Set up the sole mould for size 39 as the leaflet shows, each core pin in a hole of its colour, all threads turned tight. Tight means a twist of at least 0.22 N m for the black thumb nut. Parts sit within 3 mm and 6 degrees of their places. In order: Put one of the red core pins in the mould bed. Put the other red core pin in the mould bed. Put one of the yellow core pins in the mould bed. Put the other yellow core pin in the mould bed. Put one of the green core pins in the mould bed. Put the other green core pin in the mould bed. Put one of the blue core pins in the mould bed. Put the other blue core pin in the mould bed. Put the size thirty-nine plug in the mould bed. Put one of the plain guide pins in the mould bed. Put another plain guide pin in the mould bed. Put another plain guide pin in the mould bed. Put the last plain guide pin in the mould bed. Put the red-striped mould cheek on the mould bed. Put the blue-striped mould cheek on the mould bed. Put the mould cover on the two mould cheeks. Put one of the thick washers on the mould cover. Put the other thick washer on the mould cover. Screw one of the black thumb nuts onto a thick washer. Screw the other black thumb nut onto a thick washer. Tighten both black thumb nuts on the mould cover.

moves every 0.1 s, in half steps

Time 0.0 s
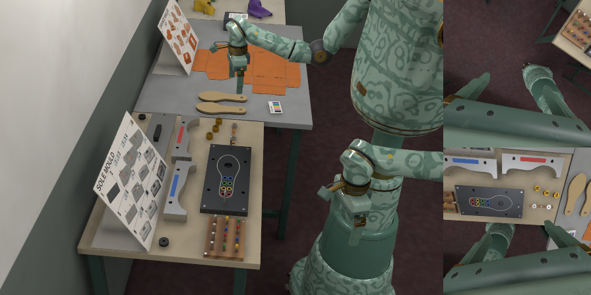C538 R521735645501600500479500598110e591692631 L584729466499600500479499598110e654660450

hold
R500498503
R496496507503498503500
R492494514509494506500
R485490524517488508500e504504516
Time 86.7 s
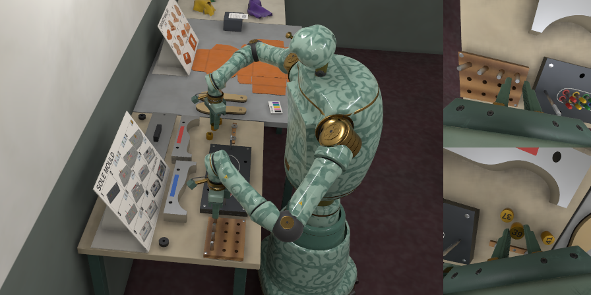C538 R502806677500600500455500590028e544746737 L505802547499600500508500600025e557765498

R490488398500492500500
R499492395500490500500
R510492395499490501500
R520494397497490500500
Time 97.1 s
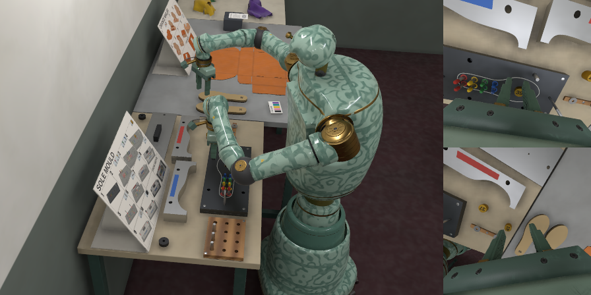C538 R490779704500600499441501580050e550732743 L503795616499600501508499600023e528760552

L503500397e509504402
L503500394e516504404
L503500394e521504406
L502500395e529502411
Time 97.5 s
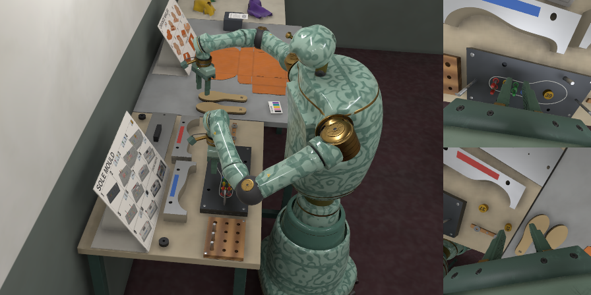C538 R490779704500600499441501580050e550732743 L503795593499600501508499600023e532761531

L502502395e536502415
L502502395e540502419
L502502395e544502423
L502502395e549500427
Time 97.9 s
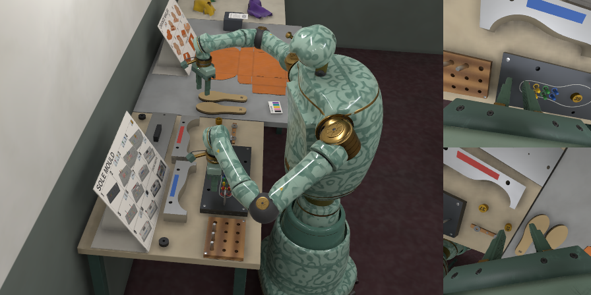C538 R490779704500600499441501580050e550732743 L503796570499600501508499600023e541762513

L502500395e551498433
L503500394e553498437
L502500395e554498444
L500506405e552502456
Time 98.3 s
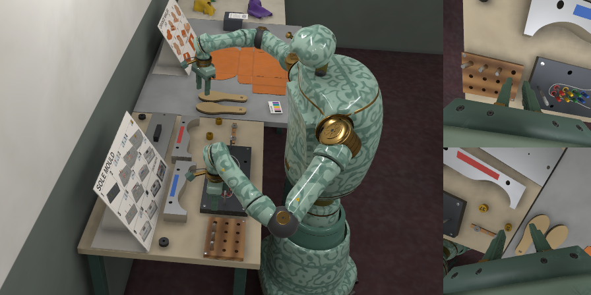C538 R490779704500600499441500580050e550732743 L504796547499600501508499600023e553761499

L502514421e545508468
L502524446
L500532475
L501526493
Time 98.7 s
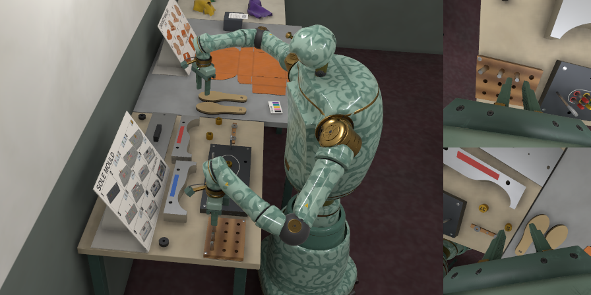C538 R490779704500600500441500580050e550732743 L504802537500600501508499600023e561765495

L501512499
L500502500
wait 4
L501498501
hold
